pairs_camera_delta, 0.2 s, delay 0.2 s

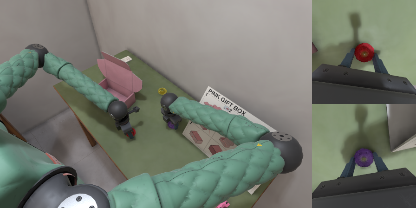R 90 110 1146, 12 58 81, 64 58 -51, 52. L -143 153 1116, 15 60 78, 41 68 -60, 52. Base. Camera 959, -2 -65 -76

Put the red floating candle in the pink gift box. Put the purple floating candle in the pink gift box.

R: position x=+1 y=+0 z=+1 rotation rx=+0.1 ry=+0.0 rz=+0.0 grip=-3 | L: position x=-3 y=-26 z=-20 rotation rx=+0.0 ry=-0.2 rz=+0.2 grip=-3 | base forward=+0 left=+0 turn_left=+0.0
